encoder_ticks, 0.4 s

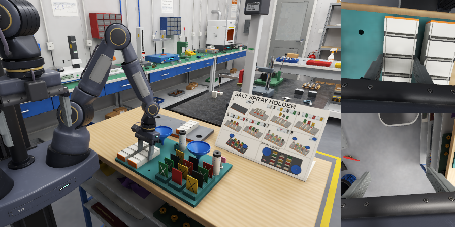R joints -44 20 -3 80 -14 94 41, 376 -30 381, 0 0 -100, 0 100 0, 110. L joints 35 17 -23 126 5 32 29, 223 406 34, 0 -21 -98, -100 -1 0, 55. Torso joints 579. Base. Camera 869 -176 601, -60 70 -39, 76 65 0
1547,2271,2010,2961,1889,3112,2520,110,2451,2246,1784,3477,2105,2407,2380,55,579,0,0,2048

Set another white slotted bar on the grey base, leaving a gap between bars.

1547,2269,2010,2962,1889,3112,2520,110,2427,2208,1769,3478,2080,2441,2407,45,579,0,0,2048
